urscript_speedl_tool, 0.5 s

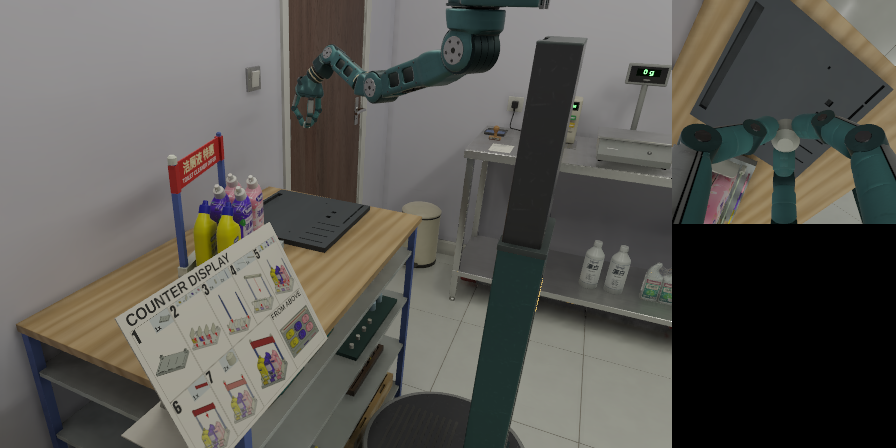R -94 394 1736, -11 99 3, 94 11 -31, 14, tips 0 -14 151, 14 8 152, -15 8 151. Base. Camera 718, 1 41 91, 100 -2 0

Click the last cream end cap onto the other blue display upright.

speedl(in_tool([-0.196, -0.085, -0.037, -0.10, -0.07, -0.24]), a=5)
rq_move(194)
set_thumb([0.000, 0.000, 0.000])
set_index([0.000, 0.000, 0.000])
set_middle([0.000, 0.000, 0.000])
set_base([0.000, 0.000, 0.000])
